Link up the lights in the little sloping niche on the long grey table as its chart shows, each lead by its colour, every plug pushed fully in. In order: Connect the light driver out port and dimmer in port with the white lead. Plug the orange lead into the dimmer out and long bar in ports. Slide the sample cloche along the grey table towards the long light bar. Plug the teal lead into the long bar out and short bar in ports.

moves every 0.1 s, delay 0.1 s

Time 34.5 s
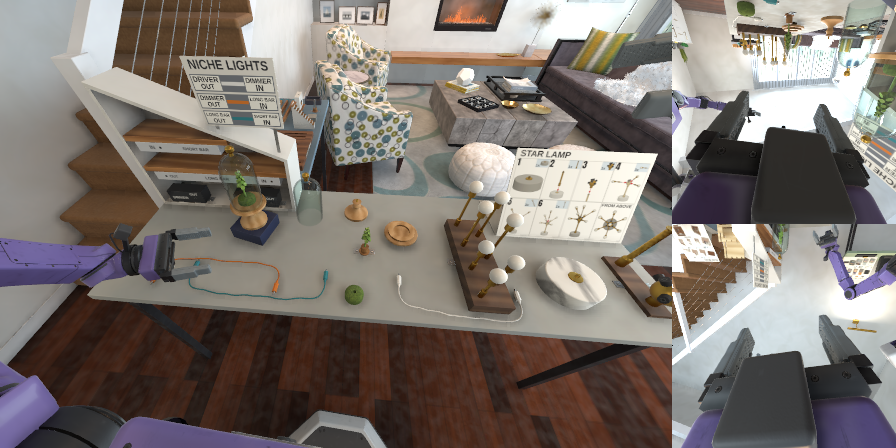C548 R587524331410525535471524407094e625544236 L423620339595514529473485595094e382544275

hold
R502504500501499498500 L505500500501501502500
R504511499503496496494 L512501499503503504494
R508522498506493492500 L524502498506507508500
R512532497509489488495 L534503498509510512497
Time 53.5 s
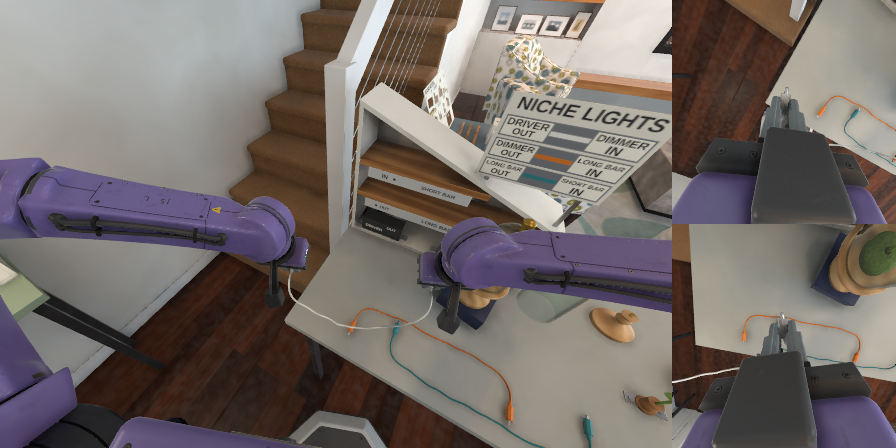C548 R550618315505594534599500485012e616544260 L475618326505594534599500486013e395536282

B520498417
R499500500 L499500500 B518498422
B517498427
B515499434
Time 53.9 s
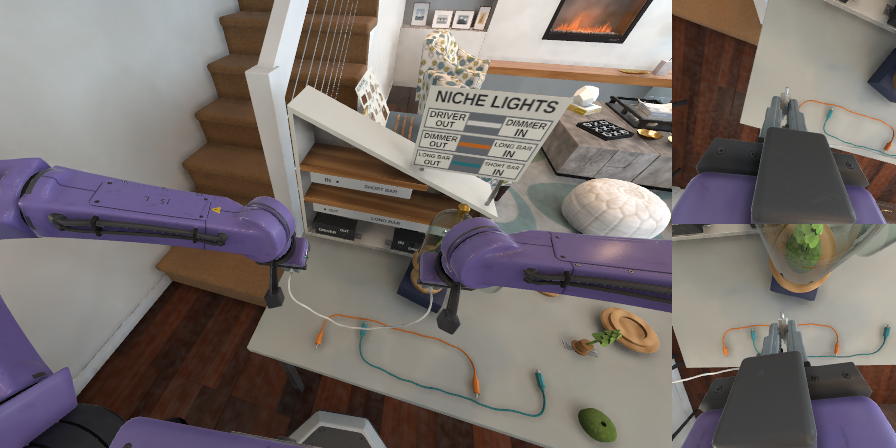C548 R549618315505594533599500485012e616543259 L475618326505594533599500486013e395536283

B514499440
B512499447
L499500499 B511499454
R499500500 B509499462
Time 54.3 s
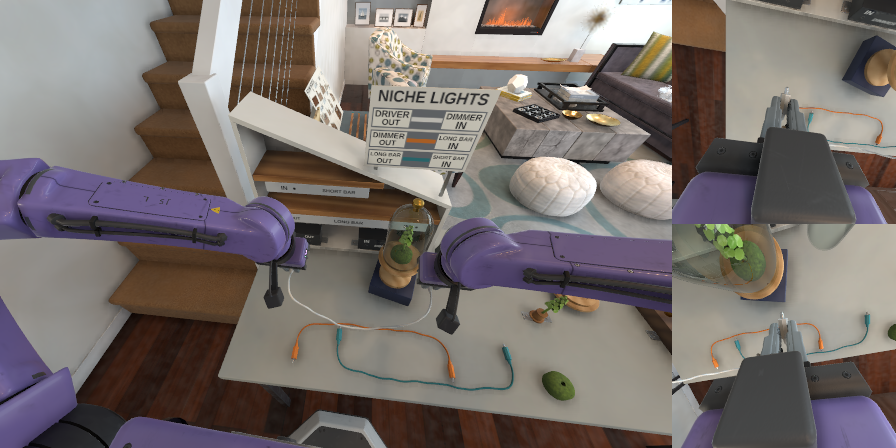C548 R549618315505594534599500485012e616543259 L475618326505594534599500486013e396536284

R499500500500499500500 B508499470
B506499477
R499499500 B504499485
R499499500 L499500500 B502499493
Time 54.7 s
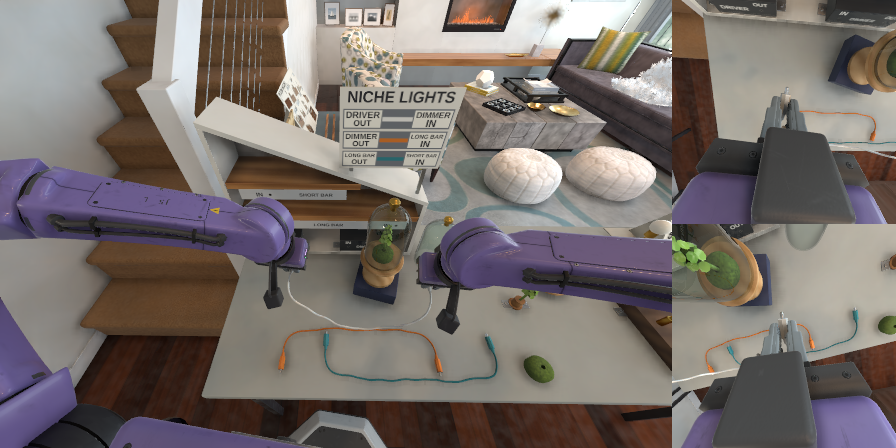C548 R549618315505594534599500486012e617543258 L475618326505594534599500486013e396536286

hold
hold
hold
hold
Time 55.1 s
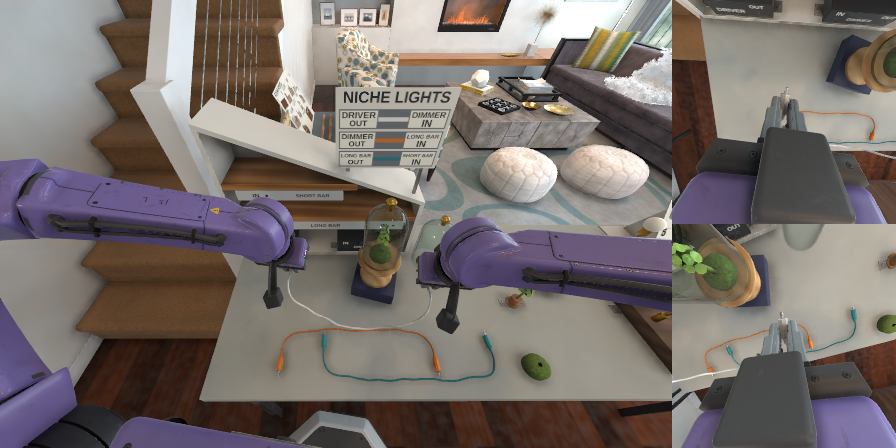C547 R549618315505594534599500486012e617543258 L475618326505594534599500486013e397536287

hold
R491506498500499502500 L498507505 B500500500
R480512495501499503500 L495516510500499499500
R464522491501498505500 L491529518500497498500
R452529489502497507500e478503533 L488538525500496497500
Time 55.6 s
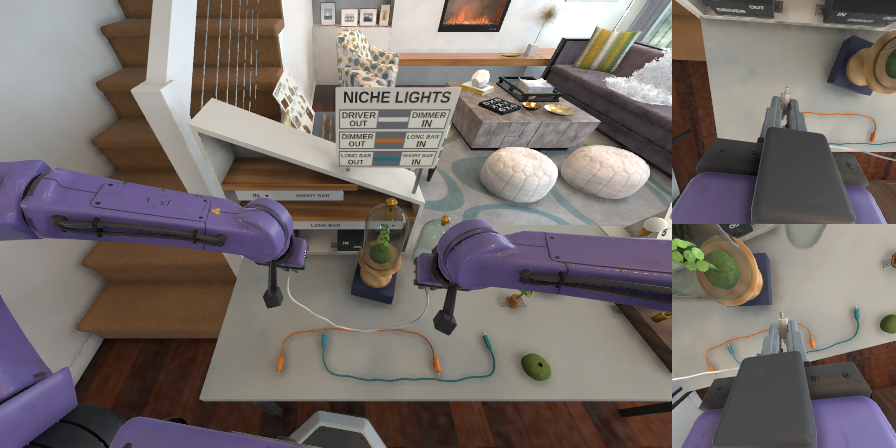C547 R547619315504594534599501487012e616543260 L474619327505594534599500486013e396537288

R444535487501496509500e473508539 L486545529500496497500e497526516
R440537486502495510500e469513542 L485549532501496497500e498529517
R439537485501495511500e464515542 L485550532501495497500e499530517
R439537485502495511500e461519542 L484551532501495497500e501529516
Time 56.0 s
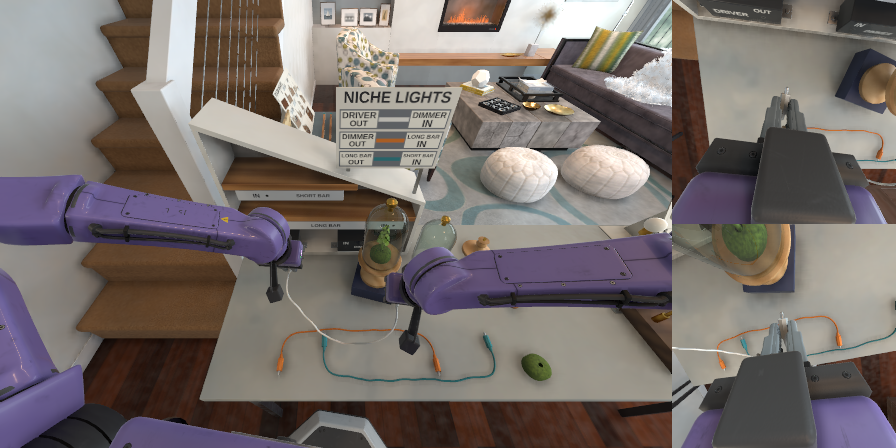C548 R531629311495593535599509490012e607544271 L471633336506594533600497491013e396544292

R439536485501496511500e459524540 L484550532501495497500e502529516
R439537485501496511500e458530538 L484550533501496497500
R440536485501496511500e458534534 L486544537501496497500
R443534485501496510500e459537529 L489536539501496497500
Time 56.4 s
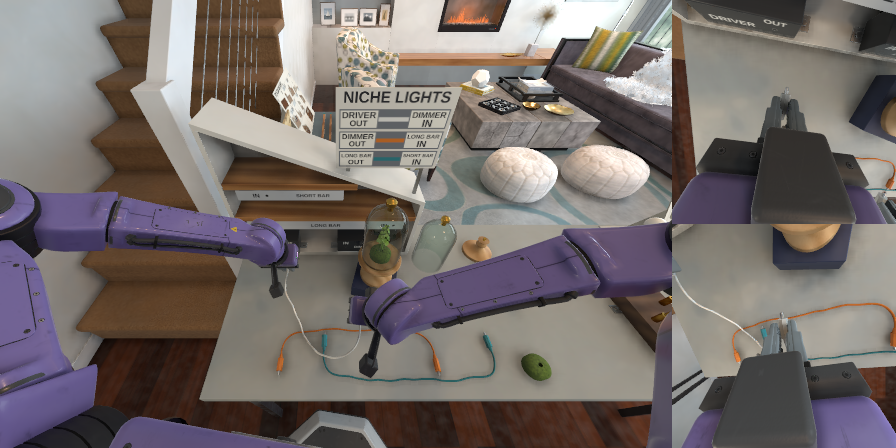C548 R511641307483592536598520495012e594551285 L466649346507594534600494496013e397553298

R452528487501497509500 L493522536
R463521490501497507500 L497511530
R478513494 L500502519501499499500
hold
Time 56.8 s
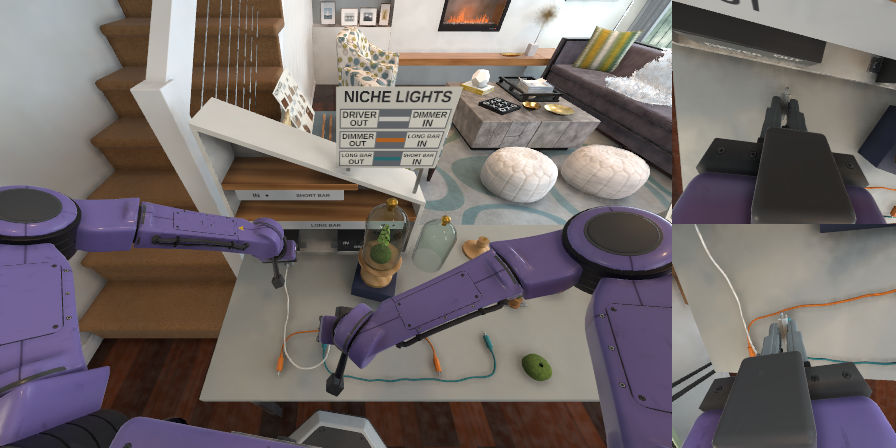C548 R494651302473589536596529499012e582561293 L463659358508593535600492499013e400559302

hold
hold
hold
L496501505
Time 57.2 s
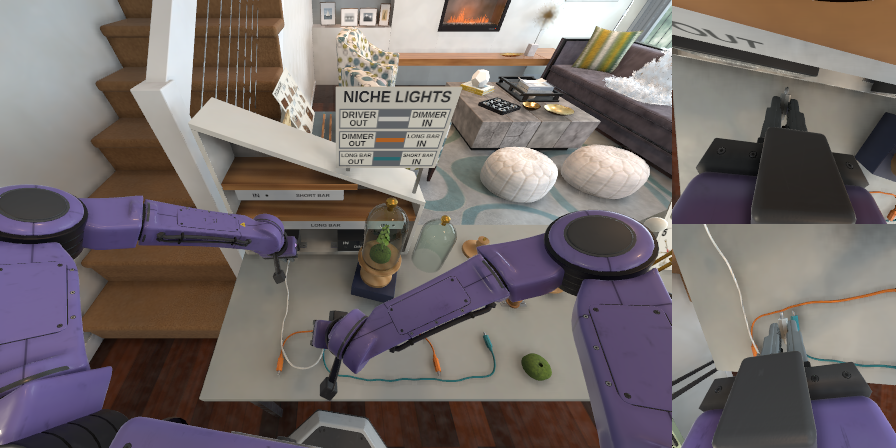C548 R492653302471589536595531500012e580563294 L463659361508593536600491500013e401559302

L493501509499500500500
L492501513
L494500514
L497500513
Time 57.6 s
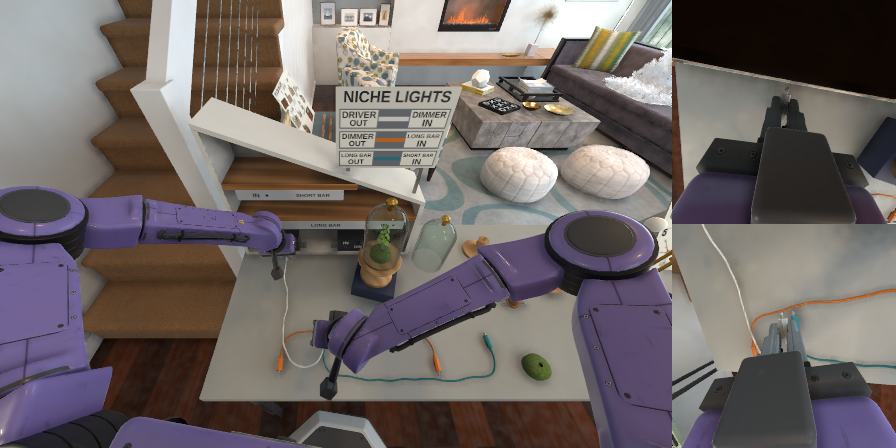C548 R492653302471589536595531500012e580563294 L461659363508593535600491500013e401560302

L499500513
L500500513
L500501514
L500501513
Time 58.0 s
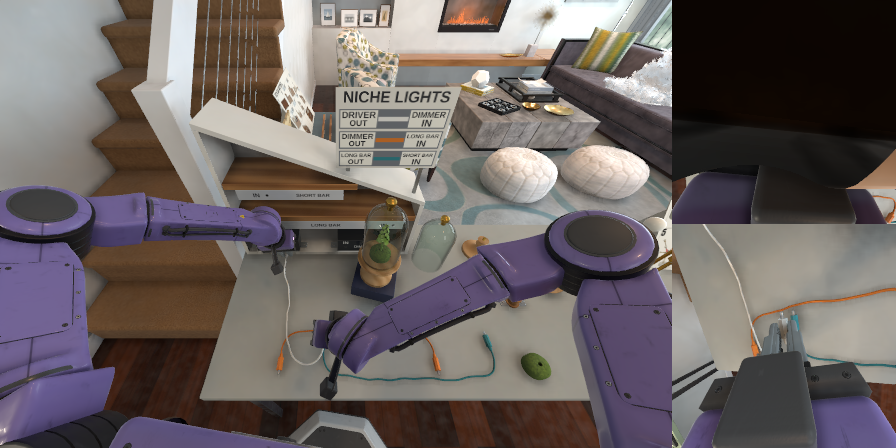C547 R492653302471589536595531500012e580564295 L460659367508594534600491500013e402561304

L499501512
hold
hold
hold
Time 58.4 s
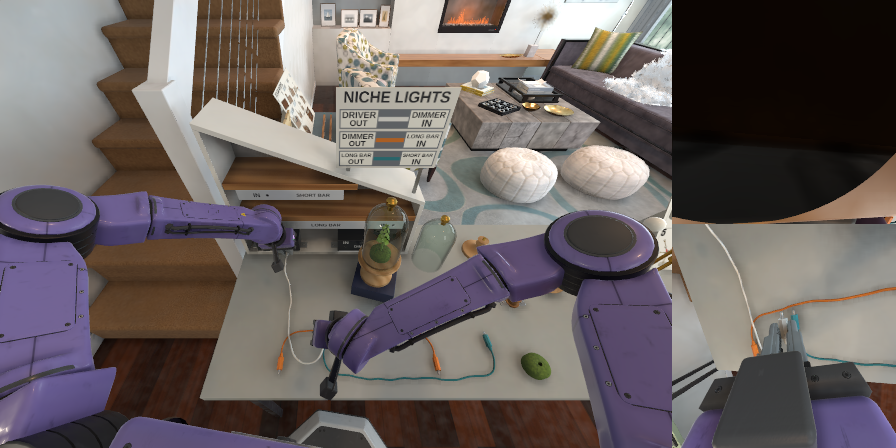C547 R492653302471589536595531500012e580564295 L461659368509594534600491500013e403561305

hold
L499500504501500500500
L499500501500500500514
hold
L500501499
hold
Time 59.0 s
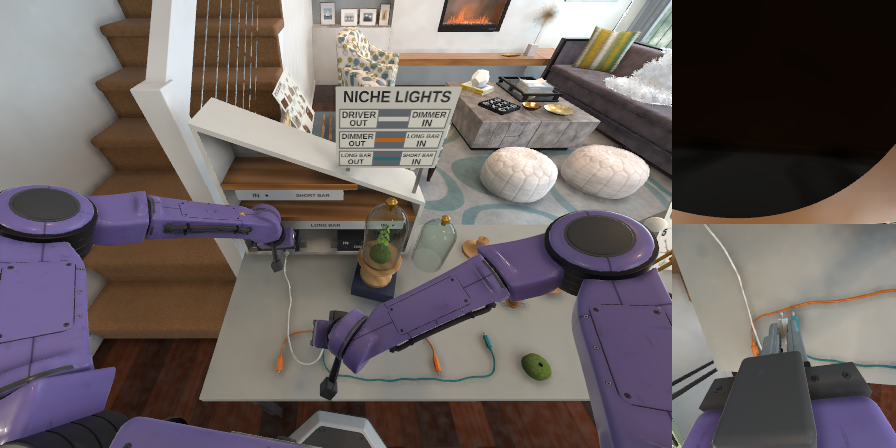C548 R492653302471589536595531500012e580563294 L460659368509594533600491500027e403560303

L500497497500500500503
L500490495
L500482492500502501504e490493492
L504478487502512502500
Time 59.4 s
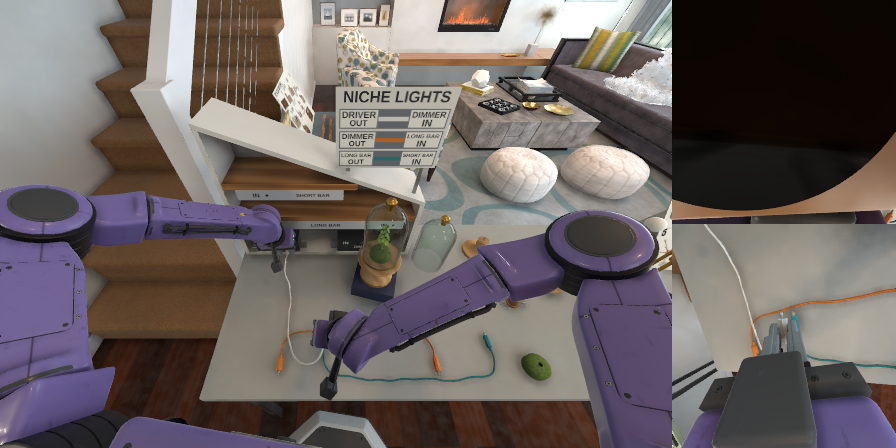C547 R492653302471589536595531500012e580563294 L460658367509594533600491500030e402560304

L510480484503522504503
L517488482504531505500
L523496482505534506503
L527502482506536505500e500503501
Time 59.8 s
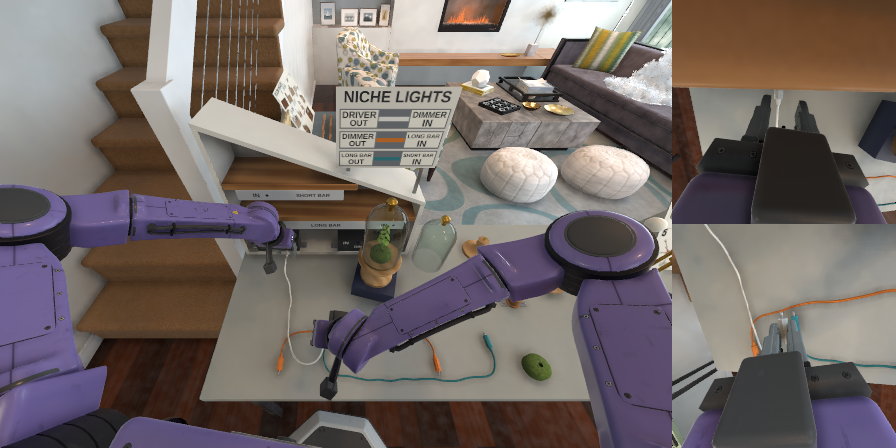C547 R492653302471589536595531500012e580563294 L463652362512593534598495481037e399558300

L529505483506536505504e499507502
L529505484507537504500e501508503
L530504485507536503503
L531502488508537502500
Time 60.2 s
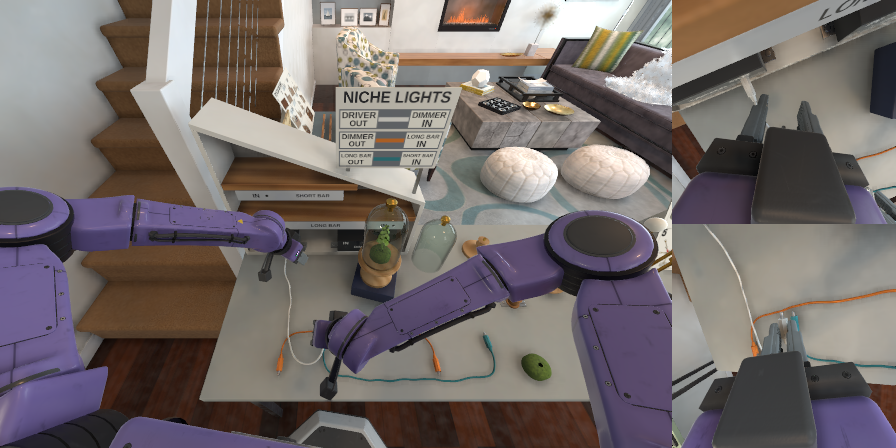C548 R492653302471589536595531500012e580564294 L472653357520592534582503443044e399559301

L533500490508536501504
L533498494508536500500
L534496495508536499500e507507506
L534496495508537499500e506510506
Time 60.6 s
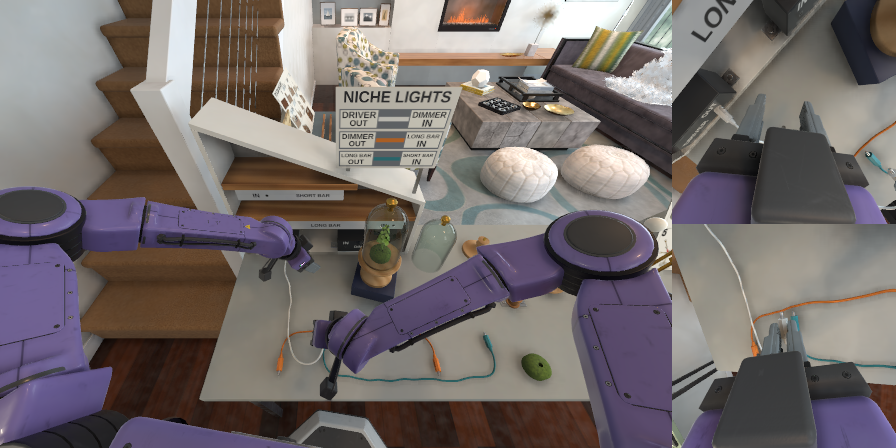C548 R492653302471589536595531500012e580564294 L482653353532590531552511416051e401560303

L534496494508537498500e505515506
L533497495508537498500e506519507
L533499495507536497500
L531504495507536496500
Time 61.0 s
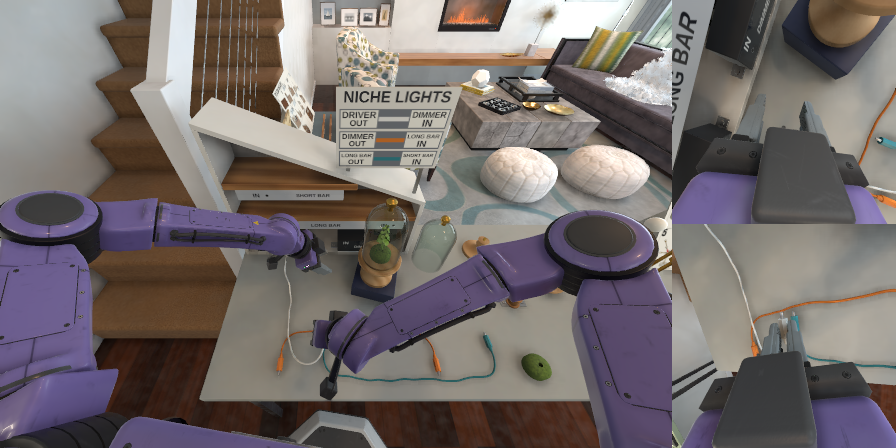C548 R492653302471589536595531500012e580564294 L493652351544587523514518403051e403564305

L528509496506533495500
L523515498504524496500
L518517500503514498500
L511514500501506499500
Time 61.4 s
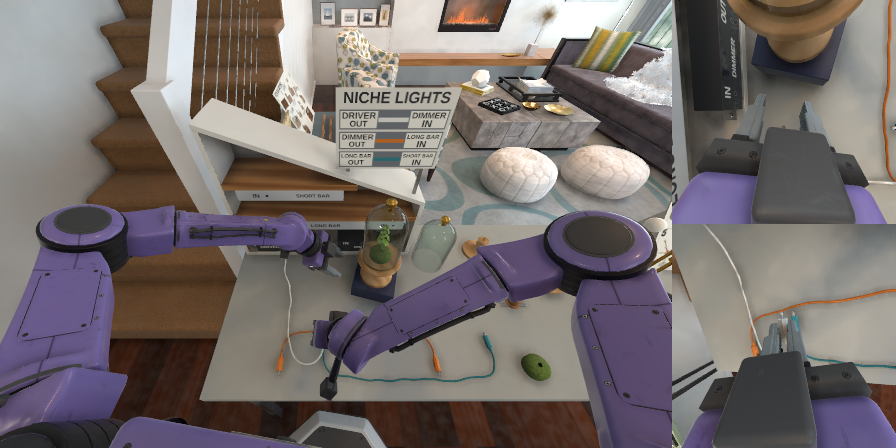C548 R492653302471589536595531500012e580564294 L503655350554584510479525405051e407573307

hold
hold
hold
hold
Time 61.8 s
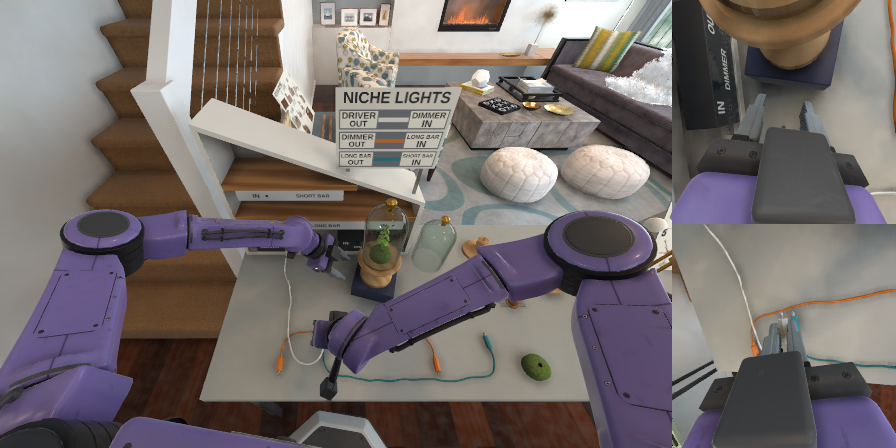C548 R492653302471589536595531500012e580564294 L505658350555583507474525407051e409576309

L504505500
L508509501
L511513501
L512513501501500500500
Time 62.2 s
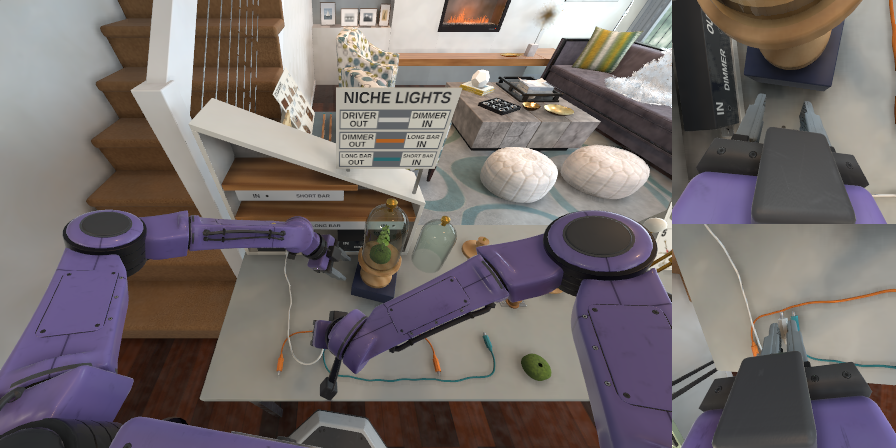C548 R492653302471589536595531500012e580564294 L506659350555583507474526407051e410577309

L511511500
L510507499
L508504498e506506502
L508501498e504505501
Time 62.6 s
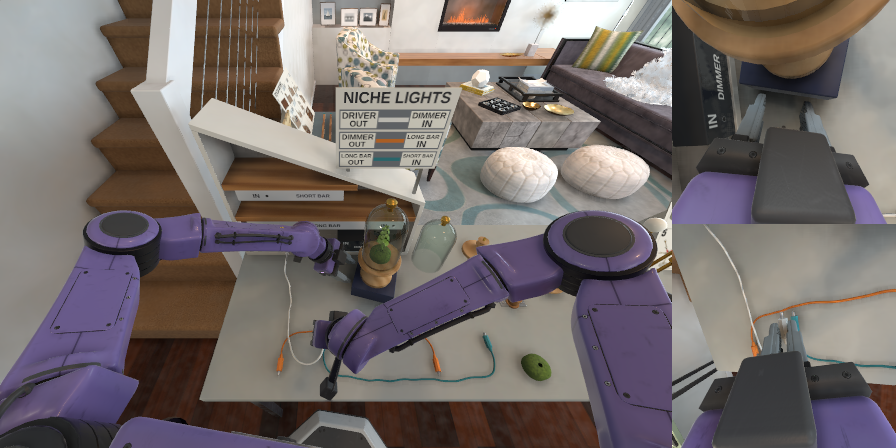C548 R492653302471589536595531500012e580564294 L510663350555583508474526407051e414579310

L508500498e504504501
L507500499e506500502
L506500498
hold
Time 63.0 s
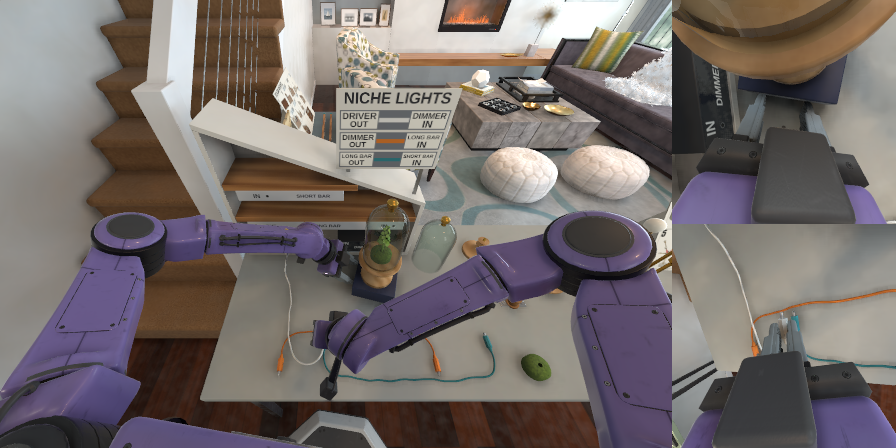C548 R492654302471589536595531500012e580564294 L512664350555583508474526407051e416580311

hold
hold
hold
L507499498500501499500
L513499497
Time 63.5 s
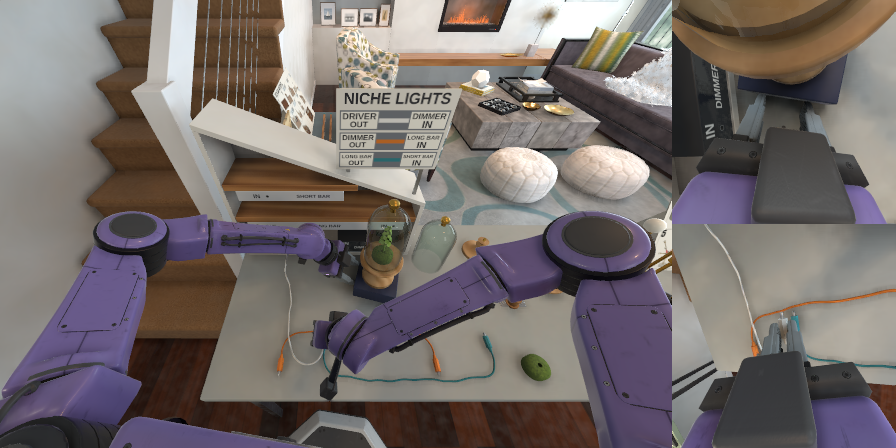C548 R492654302471589536595531500012e580564294 L513664350555583508474526407051e416580311

L521499495500502500500
L525500493500503500500
L529500492
L531500491500503500500
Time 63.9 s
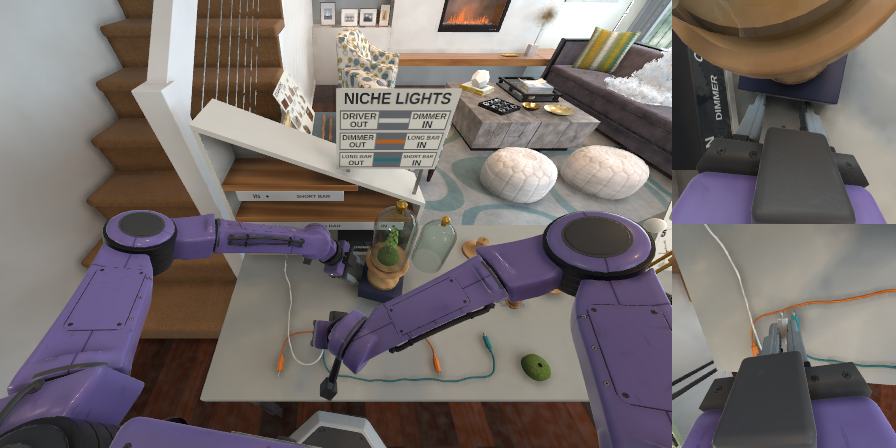C548 R492654302471589536595531500012e580564294 L518664349555583507473526408051e420580312

L533500491500503500500
L533499491
L533499492500503499500e524506503
L533499492e526507503
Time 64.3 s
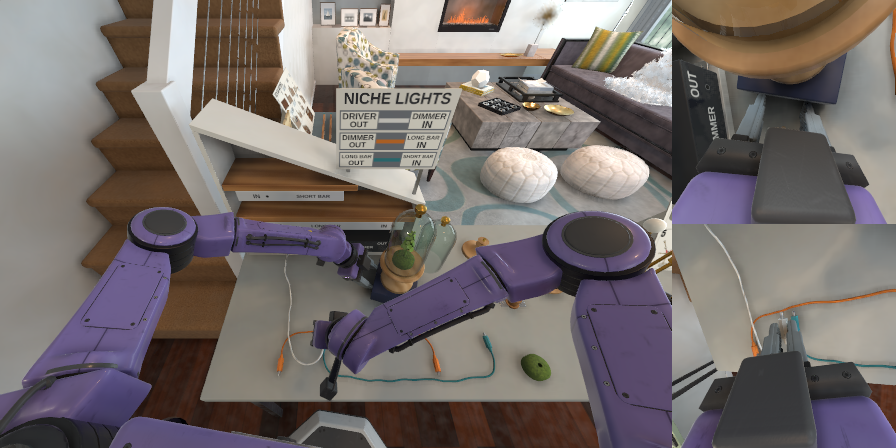C548 R492654302471589536595531500012e580564294 L527664346555583505470526408051e428580314

L533500492500503500500e524509501
L533500492500503500500e528506501
L533500491500503500500e528505500
L533499491500503500500e528504499
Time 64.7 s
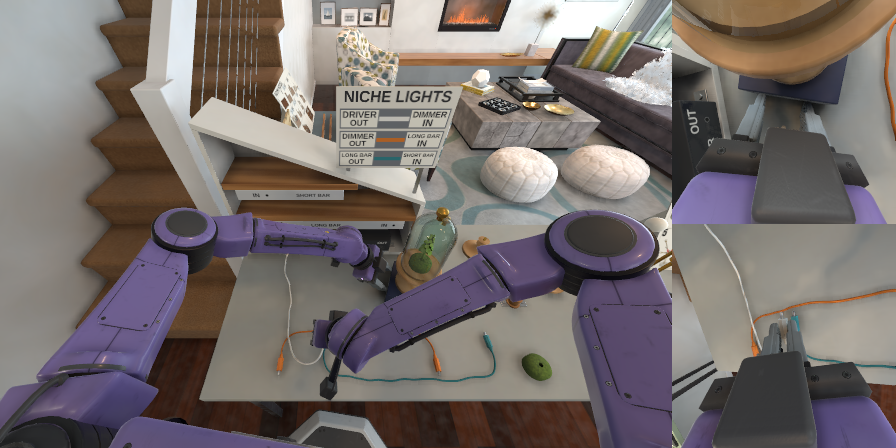C548 R492653302471589536595531500012e580563294 L538663344556583504467526409051e437581314

L533499491500503500500
L533499492
L533500492500503499500
L533500492
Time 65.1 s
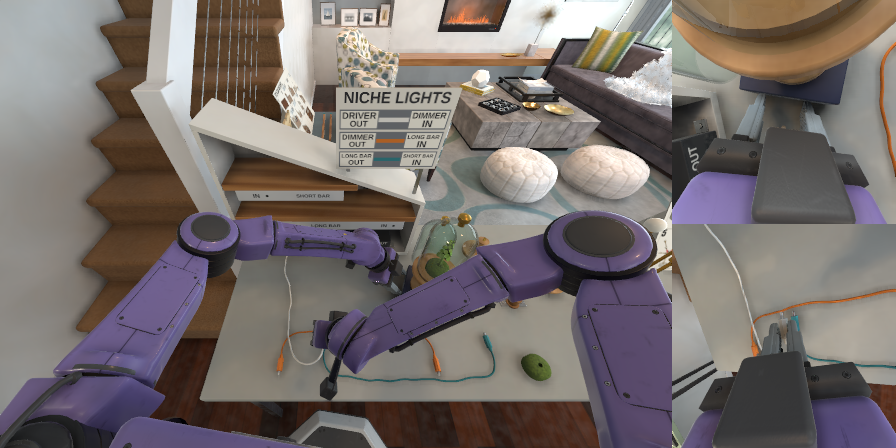C548 R492653302471589536595531500012e580564294 L548664341556583502464526410051e446583314

L532500492500503499500
L531500492500503500500
L529499493
L526499494500502500500
